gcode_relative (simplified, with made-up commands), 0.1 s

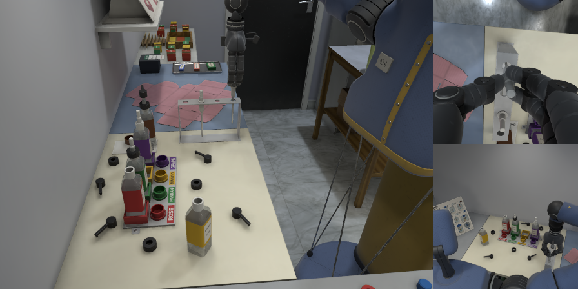R 488 -388 249, 1 3 -100, 16 99 3, 1, tips 0 -12 177, 15 9 179, -15 12 178. Base. Camera 848 684 710, -22 -80 -55, -96 26 0

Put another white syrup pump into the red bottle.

G91 G1 X0.8 Y0.5 Z23.8 A0.0 B0.0 C0.0 S0.0
